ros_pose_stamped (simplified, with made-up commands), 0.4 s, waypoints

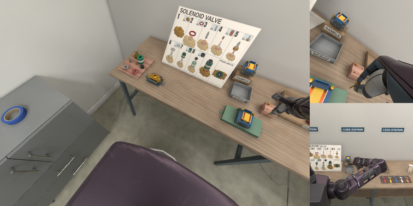R 536 -269 807, 1 -1 -100, 95 -30 1, 0, tips 12 32 104, 13 48 105, 6 38 53, -9 36 47, -18 35 43. Base. Camera 107 33 1238, 42 26 -87, 53 -85 0
pose: {position: {x: 0.5360, y: -0.2687, z: 0.8071}, orientation: {x: 0.805, y: 0.593, z: 0.002, w: 0.006}}
gripper: {position: 0.0000}
thumb: {thumb_x: 0.0123, thumb_y: 0.0319, thumb_z: 0.1041}
index: {index_x: 0.0133, index_y: 0.0484, index_z: 0.1050}
middle: {middle_x: 0.0059, middle_y: 0.0376, middle_z: 0.0531}
ring: {ring_x: -0.0088, ring_y: 0.0356, ring_z: 0.0471}
little: {little_x: -0.0182, little_y: 0.0346, little_z: 0.0430}
base: {forward: 0.0000, left: 0.0000, turn_left: 0.000}

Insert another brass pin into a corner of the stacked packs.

pose: {position: {x: 0.4705, y: -0.2318, z: 0.7983}, orientation: {x: 0.779, y: 0.627, z: 0.002, w: 0.000}}
thumb: {thumb_x: 0.0134, thumb_y: 0.0450, thumb_z: 0.0999}
index: {index_x: 0.0153, index_y: 0.0362, index_z: 0.1001}
middle: {middle_x: 0.0059, middle_y: 0.0376, middle_z: 0.0530}
ring: {ring_x: -0.0090, ring_y: 0.0358, ring_z: 0.0467}
little: {little_x: -0.0179, little_y: 0.0346, little_z: 0.0429}
base: {forward: 0.0001, left: 0.0000, turn_left: 0.000}
